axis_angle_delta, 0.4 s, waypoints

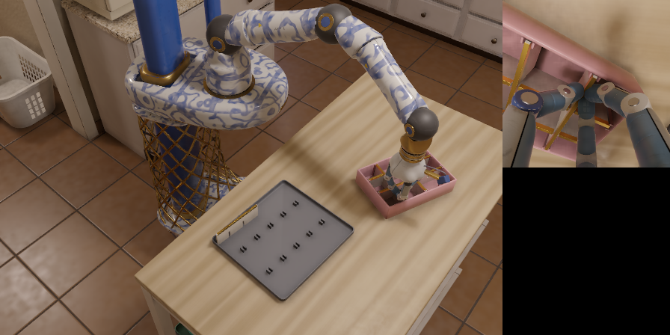R 637 -178 54, -1 4 -100, -67 -74 -3, 0, tips 0 -11 146, 5 3 146, -6 4 145. Base. Camera 641 -1093 1085, -29 61 -74, 91 40 -2

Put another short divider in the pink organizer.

position: 0.0 0.0 0.0; rotation: -0.69 -0.32 0.65 0.2; gripper: 1.1; thumb: 0.0 -0.7 -0.1; index: 0.5 0.3 0.1; middle: -0.5 0.2 0.1
base: 0.0 0.0 0.0
